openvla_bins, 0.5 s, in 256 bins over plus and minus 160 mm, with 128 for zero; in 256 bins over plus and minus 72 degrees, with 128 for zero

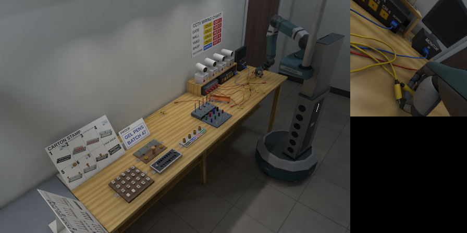R 822 -389 2547, 10 79 60, -48 -49 73, 2, tips 17 34 106, 18 57 108, 6 43 73. Base. Camera 1243, -6 -80 -59

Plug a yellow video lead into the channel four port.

128 128 128 128 128 128 0 128 130 127 128 125 127 128 128 125 128 128 128
